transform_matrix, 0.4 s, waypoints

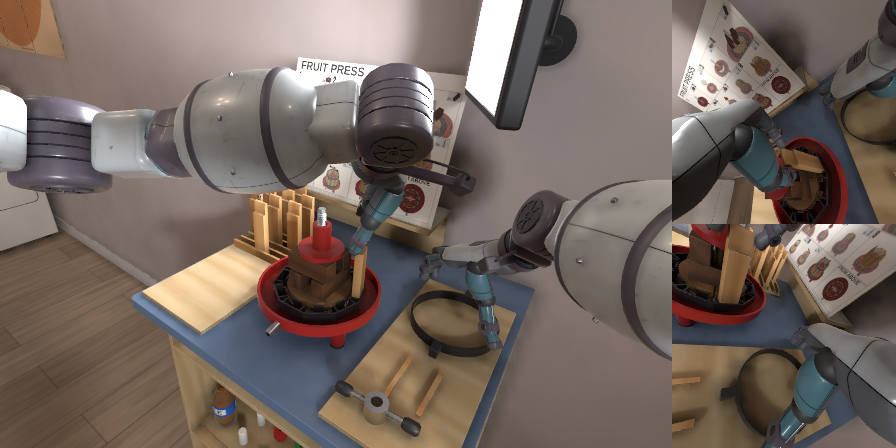R 833 -96 47, 0 0 -100, 51 86 0, 119, tips 22 -38 136, 30 153 137, 6 153 138. L 726 48 187, -10 28 -95, -92 -38 -1, 22, tips 21 -28 153, 22 -87 155, 8 -55 84. Base. Camera 273 -244 489, 70 54 -47, 63 -78 5
right matrix: -0.858 0.514 -0.001 0.833 0.514 0.858 0.002 -0.096 0.002 0.001 -1.000 0.047; gripper: 0.119; thumb: 0.022 -0.038 0.136; index: 0.030 0.153 0.137; middle: 0.006 0.153 0.138
left matrix: 0.369 -0.924 -0.103 0.726 -0.880 -0.383 0.280 0.048 -0.299 -0.013 -0.954 0.187; gripper: 0.022; thumb: 0.021 -0.028 0.153; index: 0.022 -0.087 0.155; middle: 0.008 -0.055 0.084
base: 0.000 0.000 0.000

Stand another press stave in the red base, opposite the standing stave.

left matrix: 0.550 -0.832 -0.067 0.744 -0.807 -0.551 0.212 0.093 -0.213 -0.062 -0.975 0.218; gripper: 0.023; thumb: 0.022 -0.029 0.153; index: 0.022 -0.086 0.155; middle: 0.009 -0.056 0.090
